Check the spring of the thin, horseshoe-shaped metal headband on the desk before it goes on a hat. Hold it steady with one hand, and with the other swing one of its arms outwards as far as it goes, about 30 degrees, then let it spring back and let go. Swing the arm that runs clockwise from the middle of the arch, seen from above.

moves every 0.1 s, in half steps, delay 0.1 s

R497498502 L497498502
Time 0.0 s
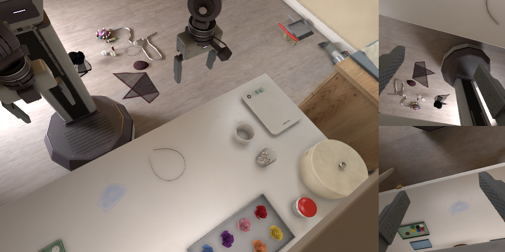C563 R418634325500600500584500554104e373533295 L514628359500600500416500446104e496531414

L497498499
L500498500497502499500
R497500499 L505500497495506496500
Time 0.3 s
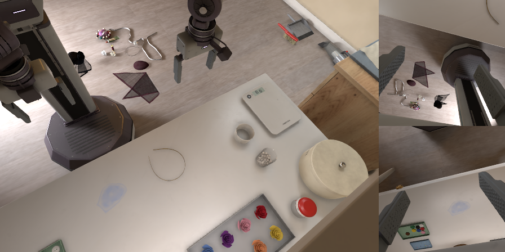C563 R418634325500600500584500554104e373533295 L514628359500600500416500446104e496531414

L512502492490512492500
L517504486486516490500
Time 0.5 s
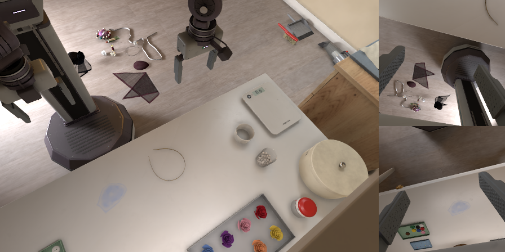C563 R418634325500600500584500554104e373533295 L515629359501600499415500447104e496531415

L524504485482520488500
L527502480479522485500e513526539
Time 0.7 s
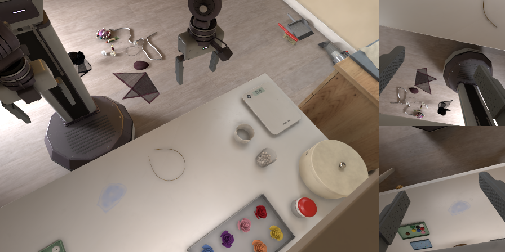C563 R418634325500600500584500554104e373533295 L517629358504600494412500452104e497532416

L533500477474526479500e515532545
L536496472471528473500e515536552
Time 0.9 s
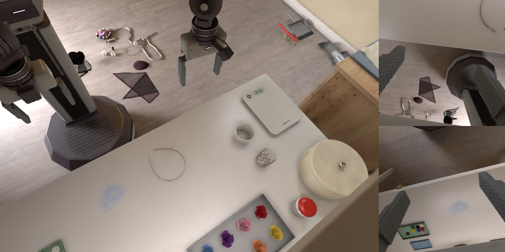C563 R418635325500600500584500554104e373533295 L520630356508599487409501459104e498534420

L540490467469528470500e513540553
L544482465468528466500e512548559
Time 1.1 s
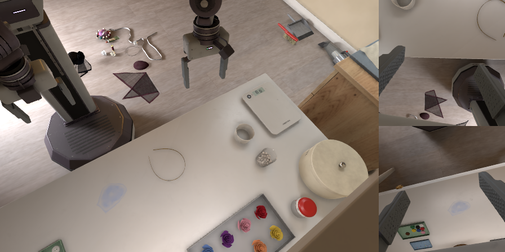C563 R418634325500600500584500554104e373533295 L524630353514596476406506468104e499538426

L547472465467526460500
L550462467465524453500
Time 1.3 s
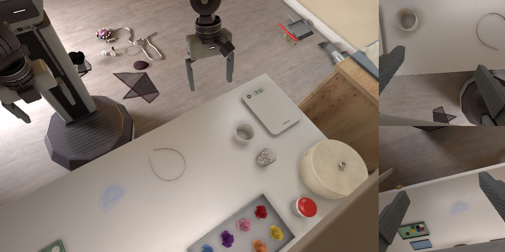C563 R418635325500600500584500554104e373533295 L528629349522591464404513476104e500542432

L551452472464518447500
L553442483466510443500
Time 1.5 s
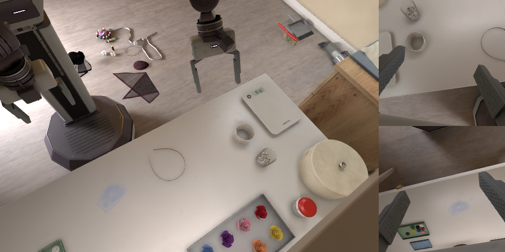C563 R418635325500600500584500554104e373533295 L533625346531582452405526482104e501548439

L554430496468502440500e498590568
L554422510473494439500
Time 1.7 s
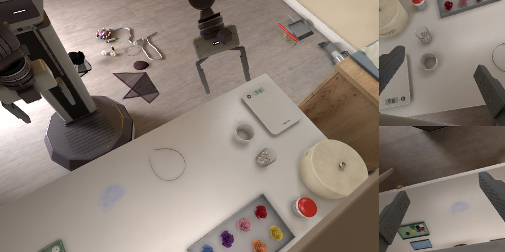C563 R418634325500600500584500554104e373533295 L539620344543568441411541482104e501555446

L554420532475482440500
L550420556480472444500
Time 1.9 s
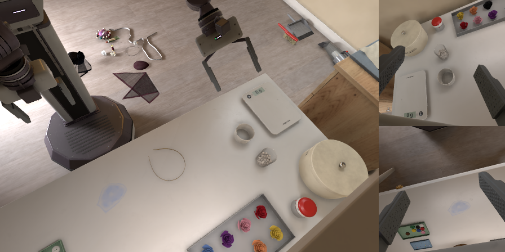C563 R418634325500600500584500554104e373533295 L545613344556552436421557477104e500564452

L543430582486462449500
L537446605492452458500
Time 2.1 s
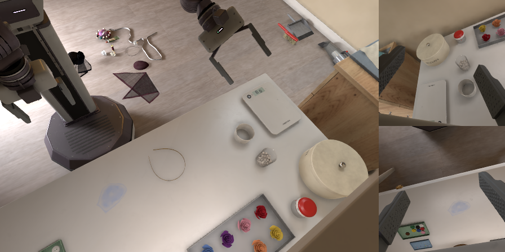C563 R418635325500600500584500554104e373533295 L550605349571535438436569466104e499575458

L530472624498446471500e461626528
L521504622502448489500e460634516
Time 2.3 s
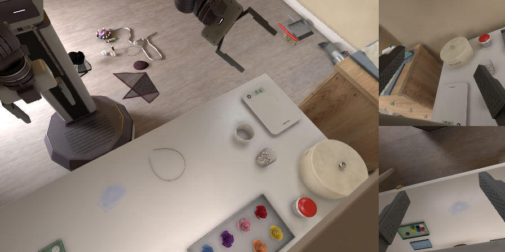C563 R418634325500600500584500554104e373533295 L554599358583521449453576455104e496587463

L516536592504462502500e455636493
L513562549505478511500e454636470
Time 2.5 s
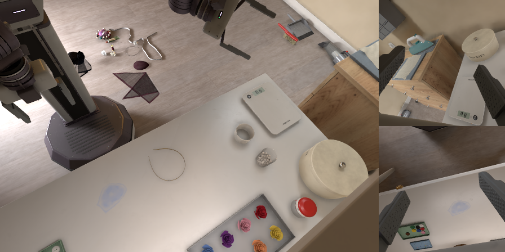C563 R418634325500600500584500554104e373533295 L557599371592517465466578448104e491601465

L507578510505490516500e455634446
L498578475505500518500e461622425
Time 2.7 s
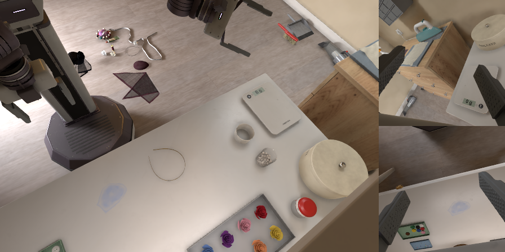C563 R418635325500600500584500554104e373533295 L559606377594521474468578447104e486615462

L486576445505508518500e460612409
L475568421502514518500e459600393
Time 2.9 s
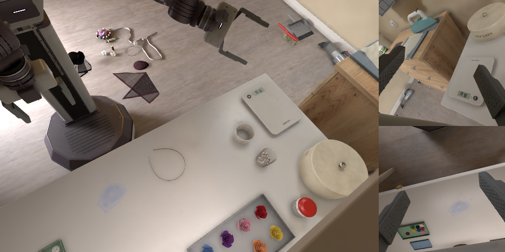C563 R418635325500600500584500554104e373533295 L559614375593528475463577448104e482628455

L467558400501518516500e459588381
L457544382500524512500e458572372
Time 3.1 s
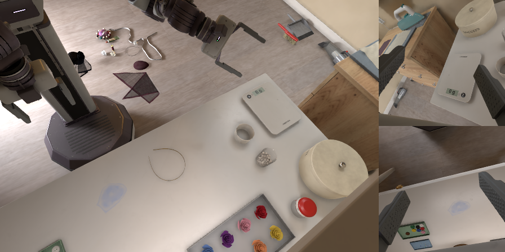C563 R418634325500600500584500554104e373533295 L557622368590534471456575450104e478639444

L452532369500526512500e458558365
L450526368501524513500e459540360
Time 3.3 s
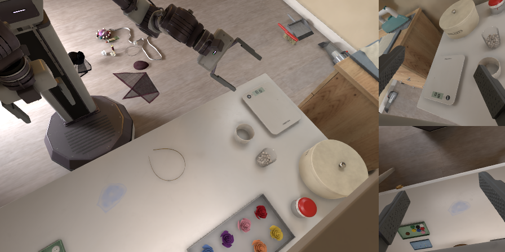C563 R418635325500600500584500554104e373533295 L554627356585538465448572454104e473646432

L458536380504518524500e465522354
L467562400511508538500e471504355
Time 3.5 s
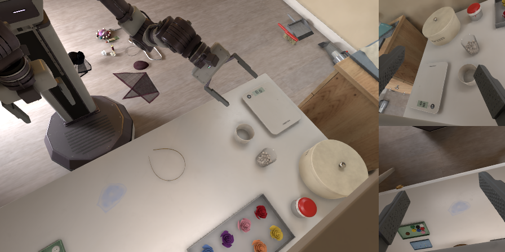C563 R418634325500600500584500554104e373533295 L549629343580542458442570459104e469651418

L468584425517502553500
L457592440520500561500
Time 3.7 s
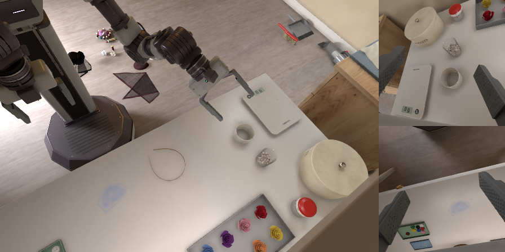C563 R418635325500600500584500554104e373533295 L546635332573553456432564463104e466652403

L442580451522502560500
L429564453521506555500
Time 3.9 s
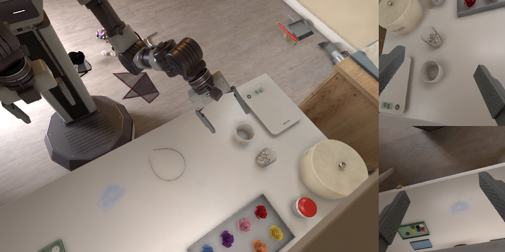C563 R418635324500600500584500554104e373533295 L542645325560570460420551468104e464650391

L420548454519510552500
L419532455516514547500
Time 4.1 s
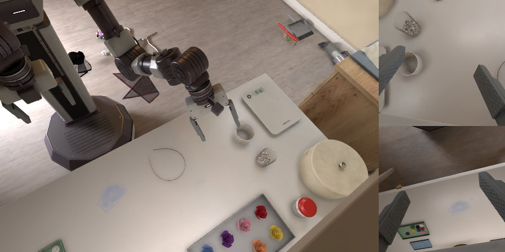C563 R418635325500600500584500554104e373533295 L536652321544582465411536473104e463647382

L424518459514514541500
L430508465512514533500
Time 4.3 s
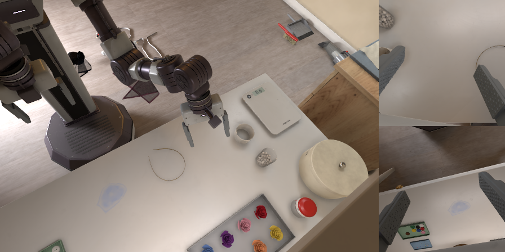C563 R418635325500600500584500554104e373533295 L528656316528591468405522478104e461643374

L438502471508512528500
L448498479507510522500
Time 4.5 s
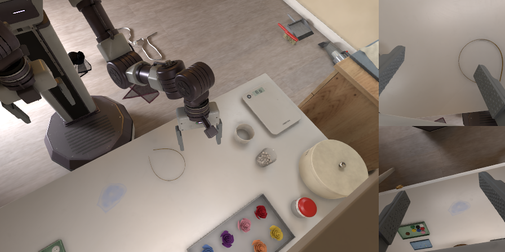C563 R418635325500600500584500554104e373533295 L521657312516595471402511484104e461640369

L462496486504508514500
L477498494503506508500
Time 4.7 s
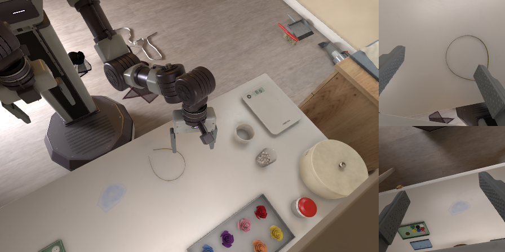C563 R418635325500600500584500554104e373533295 L516657310507596473401504488104e460638366

hold
hold
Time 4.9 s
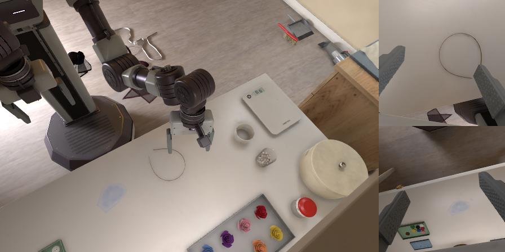C563 R418635325500600500584500554104e373533295 L513657309503597474400500490104e459637364

hold
hold
L497496499
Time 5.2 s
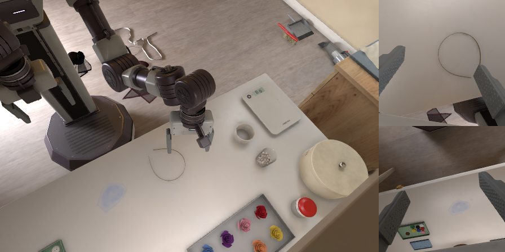C563 R418635325500600500584500554104e373533295 L513657309503597474400500490104e459637364

L496496500
hold
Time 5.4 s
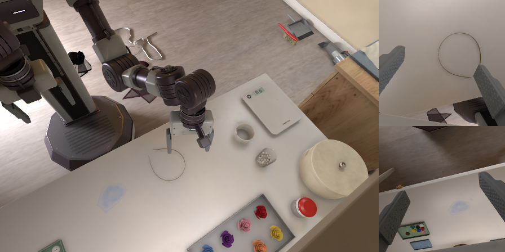C563 R418635325500600500584500554104e373533295 L513657308503597474400500490104e459637364

L497496502
hold
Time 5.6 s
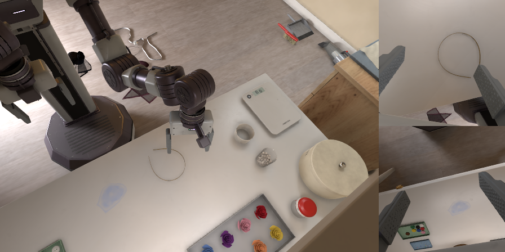C563 R418635325500600500584500554104e373533295 L513657309503597474400500490104e459637364

hold
hold
R509498499502514496460 L497504499500500500460
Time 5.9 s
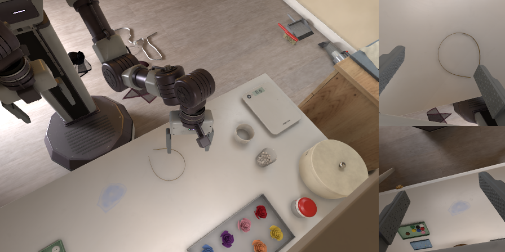C563 R418635325500600500584500554104e373533295 L513657309503597474400500490104e459637364

R524498496506528494460 L498508497500500500460
R536500493509542492460 L498516497500500500460
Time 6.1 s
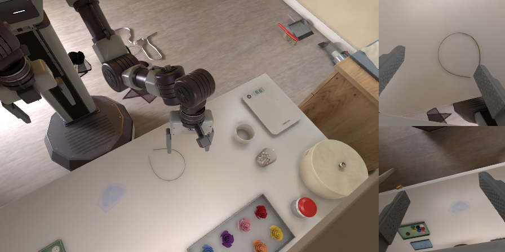C563 R419634325501600500586499552104e373533295 L513657309503597474400500490104e459637364

R544502491511550491460 L498518497
R550502489511556488460 L497522499
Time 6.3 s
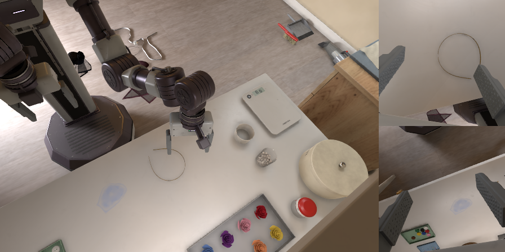C563 R422634324503600503592496540091e373535293 L513658308503597474400500490103e459637364

R550504489511558488460 L497520499500498500460
R548506490511558488460 L497522499500498500460
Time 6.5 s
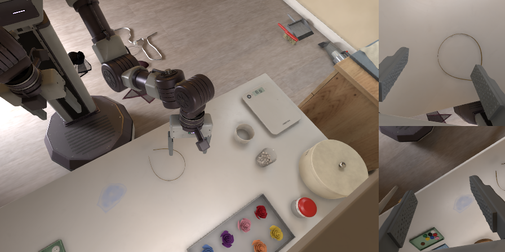C563 R428635323508600506597491521073e373538292 L513661308502597474400500490089e458638365

R550508489511556488466 L497522499500500500460
R552510488511556488500 L497522499500500500460
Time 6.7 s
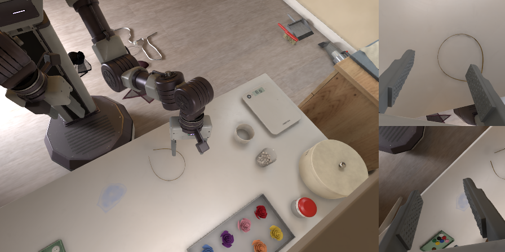C563 R433636321513599508599487501055e373541290 L513663308502597474401500489071e458639365

R552514488511556488500 L497520499500500500460
R550518489510558489500 L497520499500500500467
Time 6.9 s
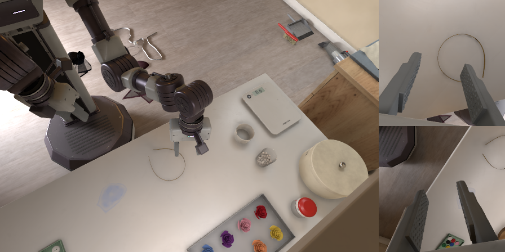C563 R438637320518598509597484481037e374544289 L513666307502597475401500490053e457639366

R549520487510558489500 L497522499
R551524486511556488500 L498522501
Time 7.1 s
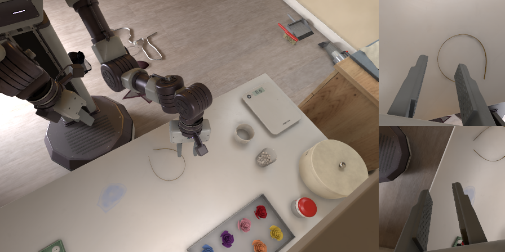C563 R443639319523597508590482461030e375548288 L513668307502597475401500490035e457640366

R550528485510556486500e517540496 L498522501
R550532485510556486500 L497520499
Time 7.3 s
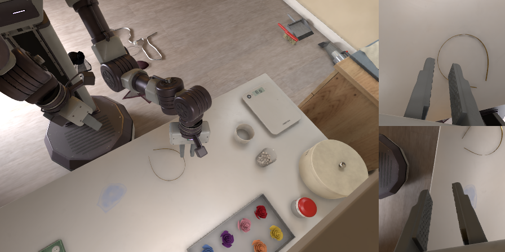C563 R449641317528596507580480443030e377552288 L513671307502597475401499490020e456641367

R548536486511556488500 L497522499
R548540486511556488500 L497522499
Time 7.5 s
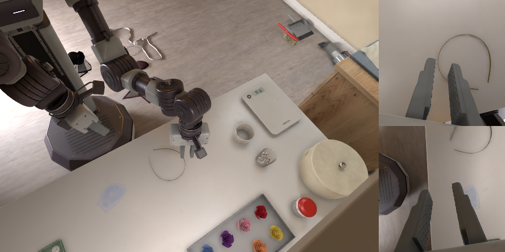C563 R454644316534594504566479428030e379555288 L513673307502597475401499490020e456641367

R549544483510558489500 L497522499
R549548483510558489500 L497520499
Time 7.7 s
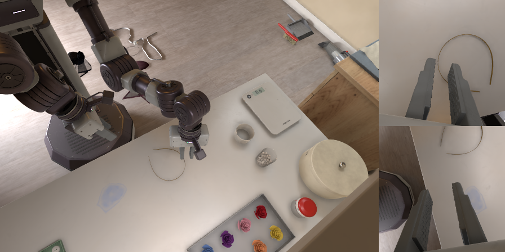C563 R459648314537593501550481416030e381561288 L513675307502597475401499490020e456642368

R549554483511556488500 L498520501
R547558484510556486500 L498520501
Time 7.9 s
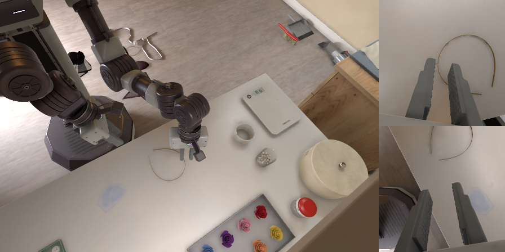C563 R464653312540591497531483407030e385566289 L513678307502597475401499490020e455642368

R546564482510558486500 L498522501
R546568482510558489500 L496522500
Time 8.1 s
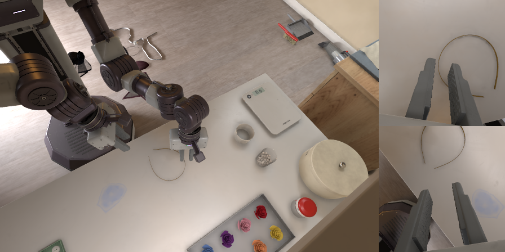C563 R469659310543590492512486402030e387573291 L513680307502597475401499490020e455643368

R546574482510556489500 L497522499
R547580484510556489500 L497520499
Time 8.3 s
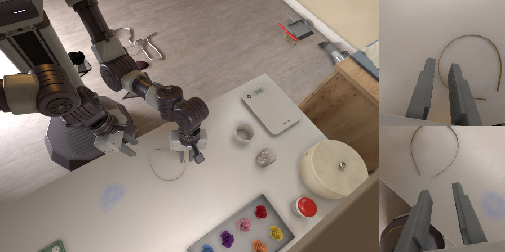C563 R474666308544589487491489401030e391580294 L513683307502597475401499490020e455643369

R544584483509556487500 L498520501
R535572487508546490500 L497516502
